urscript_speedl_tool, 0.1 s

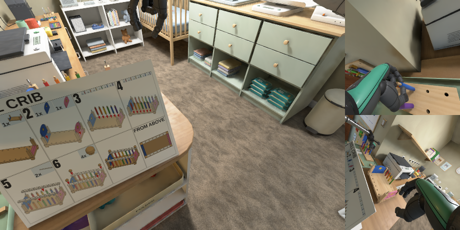R -74 134 456, -27 96 11, -88 -29 38, 34, tips 15 22 124, 24 71 125, 6 71 125, -10 40 66, -21 39 60. L -838 368 296, -1 100 0, 92 1 -40, 2, tips 18 -34 106, 18 -58 108, 7 -44 65, -9 -40 58, -21 -39 53. Base. Head 11 34. Camera 458, -3 71 71, 100 4 0

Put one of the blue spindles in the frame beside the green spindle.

speedl(in_tool([0.000, 0.000, 0.000, 0.00, 0.00, 0.00]), a=5) # right
rq_move(166) # right
set_thumb([0.000, 0.000, 0.000]) # right
set_index([0.000, 0.000, 0.000]) # right
set_middle([0.000, 0.000, 0.000]) # right
set_ring([0.000, 0.000, 0.000]) # right
set_little([0.000, 0.000, 0.000]) # right
speedl(in_tool([0.003, -0.001, -0.107, 0.00, 0.00, 0.00]), a=5) # left
rq_move(255) # left
set_thumb([0.000, 0.000, 0.000]) # left
set_index([0.000, 0.000, 0.000]) # left
set_middle([0.000, 0.000, 0.000]) # left
set_ring([0.000, 0.000, 0.000]) # left
set_little([0.000, 0.000, 0.000]) # left
set_base([0.000, 0.000, 0.00])
set_head([0.00, 0.00])
